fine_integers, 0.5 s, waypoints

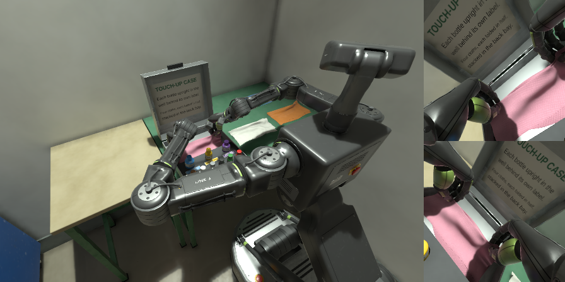R 440 171 857, 5 8 -100, 93 35 7, 2, tips 16 42 122, 20 58 124, 4 60 125, -12 56 122, -28 58 109. L 437 345 855, 8 5 -100, -100 2 -8, 0, tips 17 -43 122, 22 -58 125, 4 -57 125, -12 -54 122, -27 -56 109. Base. Camera -213 531 1497, 65 -34 -68, -47 -88 -1
43955,17128,85651,-17850,-25750,-1466,191,1570,4222,12178,2041,5816,12401,405,6011,12471,-1232,5635,12194,-2753,5801,10902,43735,34485,85550,-21375,21678,-328,0,1661,-4296,12247,2153,-5825,12497,393,-5725,12478,-1218,-5366,12172,-2715,-5612,10935,0,0,0

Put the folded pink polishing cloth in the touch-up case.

46227,17205,83650,-17940,-25922,-2248,20,1574,4511,12070,2097,5581,12330,408,5960,12421,-1233,5667,12192,-2743,5846,10904,45439,34571,83478,-21139,21418,-847,0,1631,-4826,12045,2114,-5392,12359,404,-5503,12387,-1219,-5361,12174,-2704,-5610,10936,7,-4,0
